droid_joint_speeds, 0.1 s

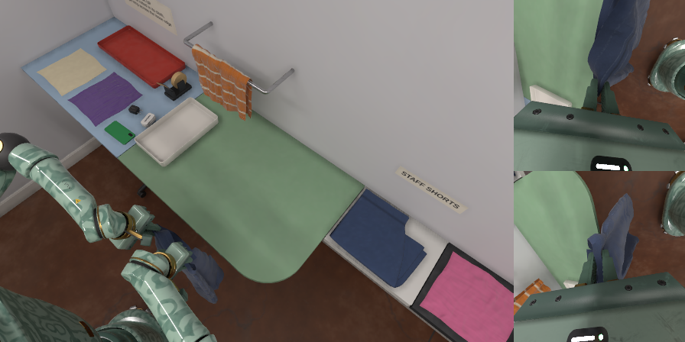R joints 110 36 -100 121 106 -93 23, 461 -110 263, 36 6 -93, -93 -1 -36, 12. L joints 115 19 -103 112 108 -89 31, 462 26 271, 37 -5 -93, -93 -2 -37, 9. Torso joints 348. Base. Camera 435 -405 1129, 38 34 -86, 66 -75 -1

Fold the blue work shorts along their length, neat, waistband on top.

[0.00, 0.01, 0.00, 0.01, 0.00, 0.00, 0.00, 0.94, 0.00, -0.01, 0.00, -0.01, 0.00, 0.00, 0.00, 0.95, 0.000, 0.000, 0.000, 0.00]
